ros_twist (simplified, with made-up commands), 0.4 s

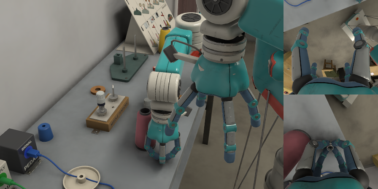R 482 84 20, 0 -1 -100, 22 98 -1, 12, tips 0 -13 122, 12 0 122, 0 12 122, -14 0 122. L 445 304 283, 0 0 -100, 0 -100 0, 126, tips 0 73 123, 73 0 123, 0 -73 123, -73 0 123. Base. Camera 612 698 599, -11 -84 -52, -99 13 -1

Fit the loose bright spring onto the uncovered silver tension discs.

right_twist: {linear: {x: -0.001, y: 0.000, z: 0.102}, angular: {x: 0.00, y: 0.00, z: 0.32}}
right_gripper: {position: 0.000}
right_thumb: {thumb_x: 0.000, thumb_y: 0.000, thumb_z: 0.000}
right_index: {index_x: 0.000, index_y: 0.000, index_z: 0.000}
right_middle: {middle_x: 0.000, middle_y: 0.002, middle_z: 0.002}
right_ring: {ring_x: 0.000, ring_y: 0.000, ring_z: 0.000}
left_twist: {linear: {x: 0.000, y: 0.000, z: 0.000}, angular: {x: 0.00, y: 0.00, z: 0.00}}
left_gripper: {position: 0.126}
left_thumb: {thumb_x: 0.000, thumb_y: 0.000, thumb_z: 0.000}
left_index: {index_x: 0.000, index_y: 0.000, index_z: 0.000}
left_middle: {middle_x: 0.000, middle_y: 0.000, middle_z: 0.000}
left_ring: {ring_x: 0.000, ring_y: 0.000, ring_z: 0.000}
cmd_vel: {linear: {x: 0.000, y: 0.000}, angular: {z: 0.000}}
